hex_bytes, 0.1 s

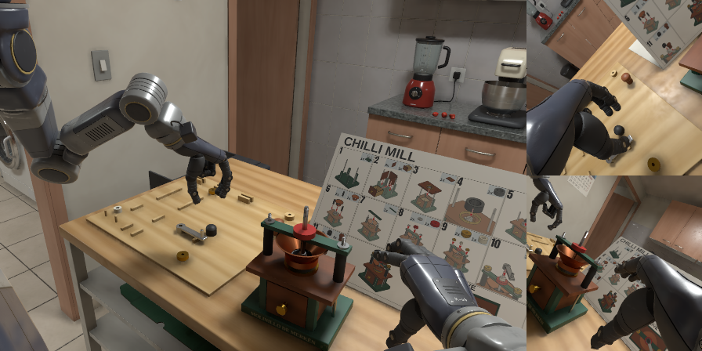R 185 359 417, -17 75 64, 1 -64 77, 96, tips 15 -12 123, 21 106 124, 4 106 125, -13 107 122, -28 104 102. L -100 356 709, 0 100 0, -78 0 -63, 41, tips 15 -18 125, 24 -75 126, 6 -75 125, -10 -40 66, -22 -39 60. Base. Camera 1392, 1 40 92, 100 -3 0

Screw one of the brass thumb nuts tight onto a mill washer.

8008008008008008000008008008008008008008008008008008008008008008007A288A8BE800800800A4F8017ED7FA80080080080080C800800800800800800800800800800
